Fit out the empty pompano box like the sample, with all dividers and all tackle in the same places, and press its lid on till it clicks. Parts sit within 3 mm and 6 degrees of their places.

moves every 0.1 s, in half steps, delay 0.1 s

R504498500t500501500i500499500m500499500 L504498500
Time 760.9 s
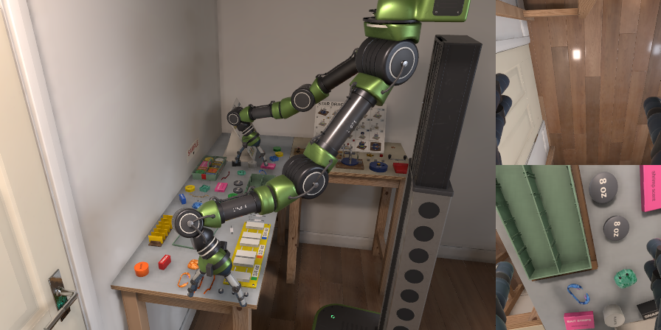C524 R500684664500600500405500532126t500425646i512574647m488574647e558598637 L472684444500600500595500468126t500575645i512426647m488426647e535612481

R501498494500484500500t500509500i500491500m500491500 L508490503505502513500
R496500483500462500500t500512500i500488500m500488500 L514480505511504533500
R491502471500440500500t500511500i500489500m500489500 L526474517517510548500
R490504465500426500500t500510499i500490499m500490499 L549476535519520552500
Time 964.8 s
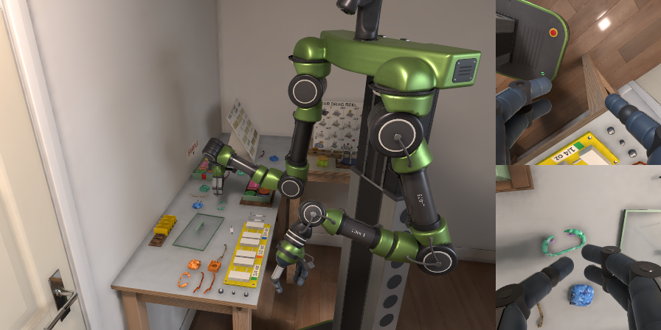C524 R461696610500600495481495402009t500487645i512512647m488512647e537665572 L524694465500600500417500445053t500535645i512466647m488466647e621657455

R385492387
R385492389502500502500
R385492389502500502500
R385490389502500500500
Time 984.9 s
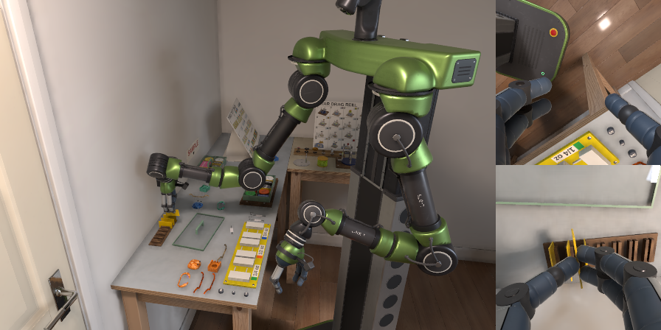C524 R420695577501600498481498402000t500492644i512506646m488507646e501653566 L524694465500600500417500445053t500535645i512466647m488466647e621657455

R620500605497500494500
R620500605497500494500
R620500605497502494500
R620500605497502494500
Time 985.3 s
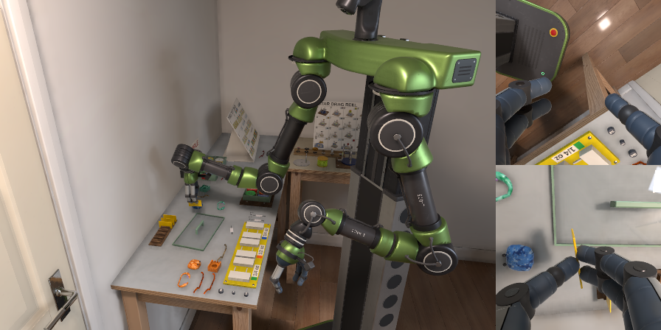C524 R441695595504600495481496402000t500492644i512506646m488507646e518661571 L524694465500600500417500445053t500535645i512466647m488466647e621657455

R622500605497502494500
R622500605496500496500
R620500605496500496500
R620498605496500496500
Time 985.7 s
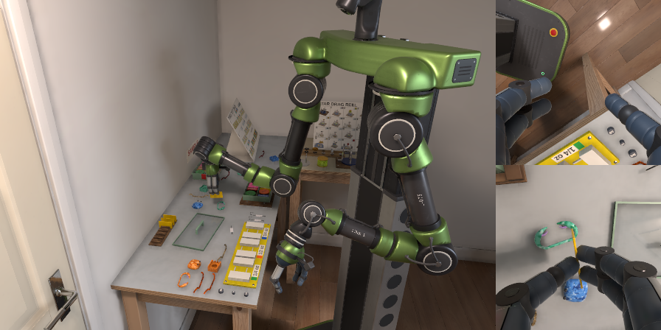C524 R462695613506599492480494402000t500492644i512506646m488507646e533664573 L524694465500600500417500445053t500535645i512466647m488466647e621657455

R620498605499502494500
R618500603499502494500
R612502598499500494500
R603504589498500496500
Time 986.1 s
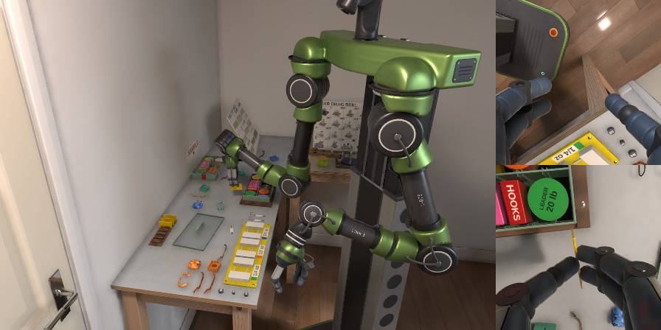C524 R483695630509599490479492403000t500492644i512506646m488507646e542665572 L524694465500600500417500445053t500535645i512466647m488466647e621657455

R581512571498500496500
R559518550
R531516529
R515510514
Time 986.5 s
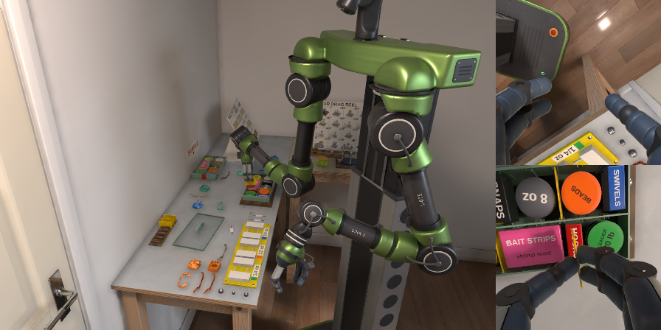C524 R499696643511599488479490403000t500492644i512506646m488507646e544665572 L524694465500600500417500445053t500535645i512466647m488466647e621657455

hold
hold
hold
hold
R500502500500504500500
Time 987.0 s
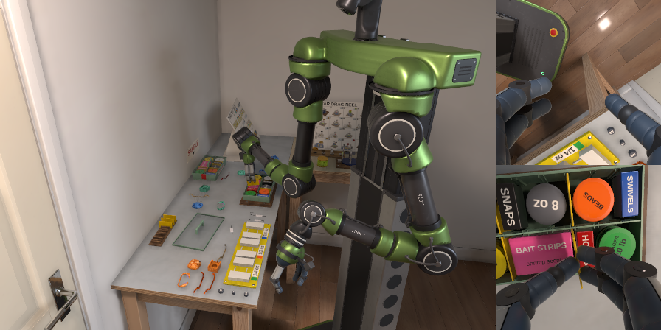C524 R500698645512599488479491403000t500492644i512506646m488507646e544665572 L524694465500600500417500445053t500535645i512466647m488466647e621657455

R498504500500508500500
R498506500500508500500
R498508500
R498508500
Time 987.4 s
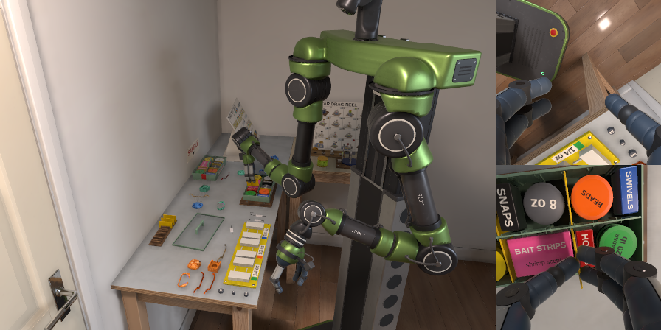C524 R500699645511599488476491403000t500492644i512506646m488507646e544665572 L524694465500600500417500445053t500535645i512466647m488466647e621657455

R498508500
R498506500
R500506500
R500506500500500502500
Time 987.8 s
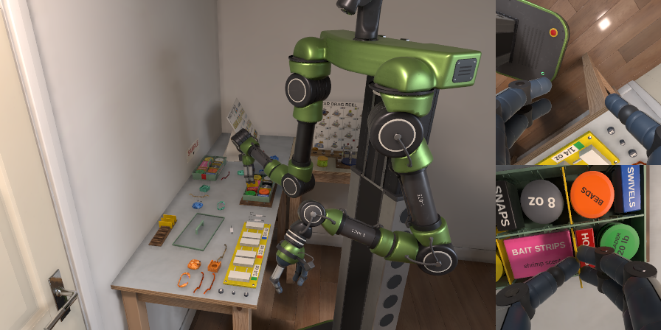C524 R500700645511599488475491404000t500492644i512506646m488507646e544665572 L524694465500600500417500445053t500535645i512466647m488466647e621657455

R502508498500500504500
R504508498501500510500
R508510499502500516500
R508510499504500519500
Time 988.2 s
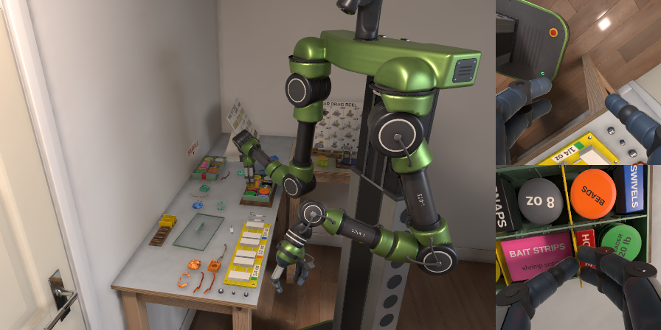C524 R500702645508599488475490404000t500492644i512506646m488507646e545665571 L524694465500600500417500445053t500535645i512466647m488466647e621657455

R508510497504500519500
R506508499
R504508498501500508500
hold
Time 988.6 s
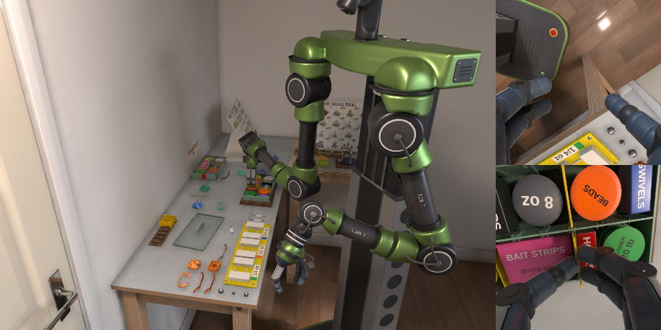C524 R501703645499599490476490403000t500492644i512506646m488507646e548665567 L524694465500600500417500445053t500535645i512466647m488466647e621657455

hold
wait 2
Rt500505498i500495498m500495498
Rt500501500i500499500m500499500
Rt500498500i500502500m500502500
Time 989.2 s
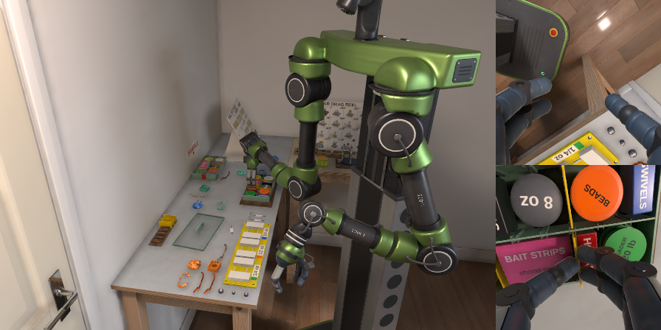C524 R501704645497599490477490403000t500492645i512506646m488507646e549665566 L524694465500600500417500445053t500535645i512466647m488466647e621657455

Rt500497500i500503500m500503500
hold
Rm500502500
Ri500503500m500502500
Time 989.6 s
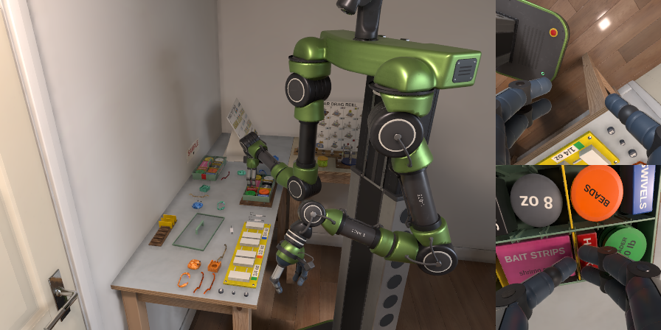C524 R501704645497599490477490403003t500489645i512509646m488510646e549665566 L524694465500600500417500445053t500535645i512466647m488466647e621657455

Rt500499500
R500494500t500498500
R500482500i500502500m500501500
R487474489
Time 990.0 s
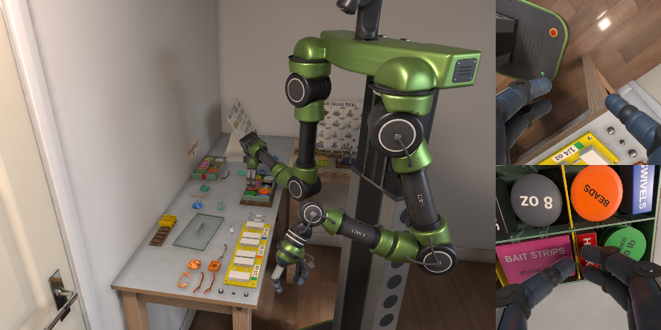C524 R501703645497599490476490403007t500488645i512511646m488511646e549665566 L524694465500600500417500445053t500535645i512466647m488466647e621657455

R465474470502500500500
R437478447
R411484426504498498500
R395488413
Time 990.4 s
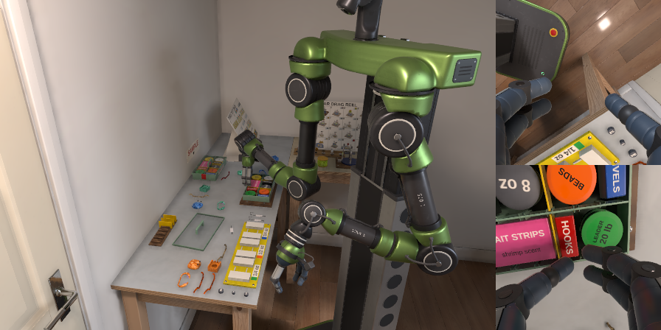C524 R495700641498600491477490403008t500487645i512512646m488512646e549665567 L524694465500600500417500445053t500535645i512466647m488466647e621657455

R387492406
R385492404502498500500
R384492401502498500500
R384492401502498500500
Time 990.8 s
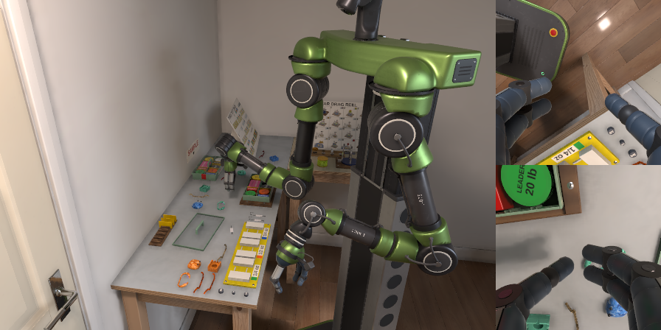C524 R473698624499600493478493403008t500487645i512512646m488512646e544665570 L524694465500600500417500445053t500535645i512466647m488466647e621657455

R384492401502498500500
R383492403502498500500
R385490404502498500500
R385490404502498500500
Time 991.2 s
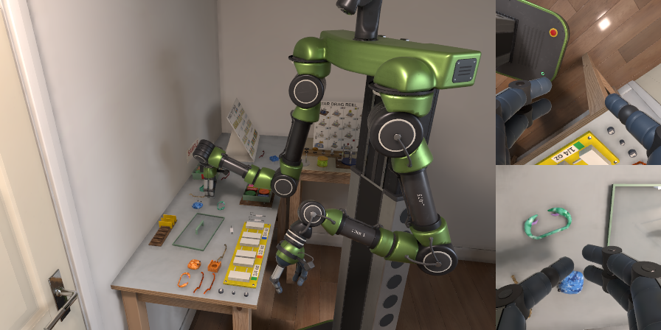C524 R452697607500600496479496402008t500487645i512512646m488512646e532664573 L524694465500600500417500445053t500535645i512466647m488466647e621657455

R385490404502498500500
R385490404504498500500
R385490404
R391490406502498502500
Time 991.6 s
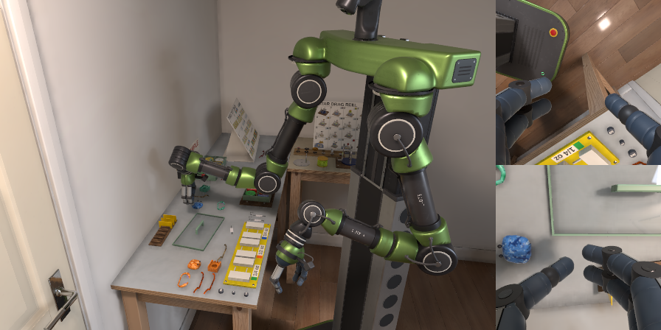C524 R432696591500600498480498402008t500487645i512512646m488512646e514659571 L524694465500600500417500445053t500535645i512466647m488466647e621657455

R399490413502498502500
R415492427502498500500
R432492443502498500500
R456494461
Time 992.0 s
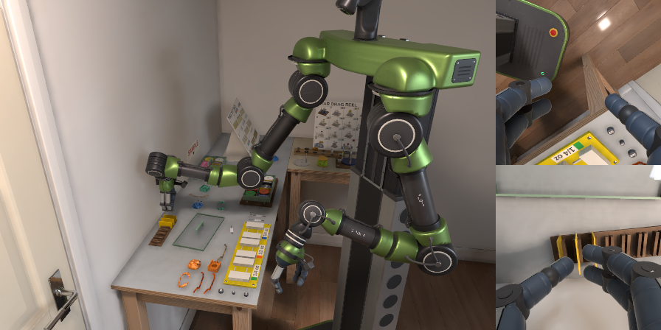C524 R414694577501600500481500402008t500487645i512512646m488512646e497651566 L524694465500600500417500445053t500535645i512466647m488466647e621657455

R478496480
hold
hold
hold
R502518500
